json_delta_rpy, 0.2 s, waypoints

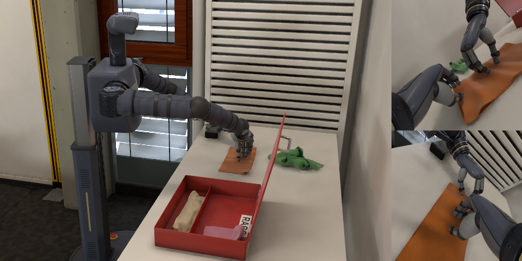R 583 85 821, 0 1 -100, 20 98 1, 26, tips 15 22 124, 21 63 125, 4 62 125, -13 63 122, -28 70 109. L 616 191 825, 48 -35 -81, -69 42 -59, 18, tips 15 -31 124, 21 -63 125, 4 -63 125, -12 -64 121, -28 -66 109. Base. Camera 481 -1882 1747, -5 92 -38, 100 6 0

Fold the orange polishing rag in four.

{"right": {"position": {"x": 0.2, "y": 0.4, "z": -3.8}, "rotation": {"roll": -0.8, "pitch": 0.4, "yaw": 0.0}, "grip": 0.26, "thumb": {"thumb_x": 0.1, "thumb_y": 0.2, "thumb_z": 0.0}, "index": {"index_x": 0.0, "index_y": -0.7, "index_z": -0.8}, "middle": {"middle_x": 0.0, "middle_y": -0.1, "middle_z": 0.0}, "ring": {"ring_x": 0.0, "ring_y": -0.1, "ring_z": 0.0}, "little": {"little_x": 0.1, "little_y": -0.2, "little_z": 0.0}}, "left": {"position": {"x": 0.6, "y": 0.0, "z": -1.4}, "grip": 0.22, "thumb": {"thumb_x": -0.8, "thumb_y": 3.4, "thumb_z": 0.7}, "index": {"index_x": 0.0, "index_y": -0.2, "index_z": 0.0}, "middle": {"middle_x": 0.0, "middle_y": 0.3, "middle_z": 0.2}, "ring": {"ring_x": 0.0, "ring_y": 0.1, "ring_z": 0.0}, "little": {"little_x": -0.2, "little_y": -0.4, "little_z": 0.0}}}
